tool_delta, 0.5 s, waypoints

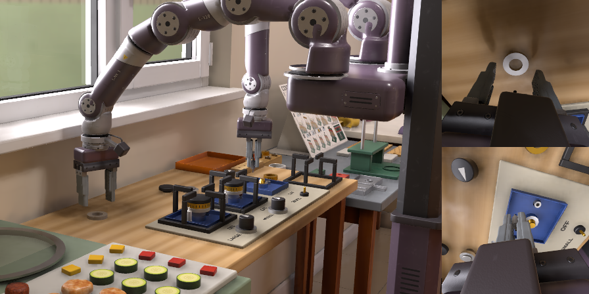R 104 441 1910, 0 100 0, 100 0 -6, 10. L -277 466 1593, 1 100 0, 77 0 64, 62. Base. Camera 514, 1 21 98, 100 -3 0

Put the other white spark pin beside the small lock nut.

R428510516500500498490 L500499500 B500500500
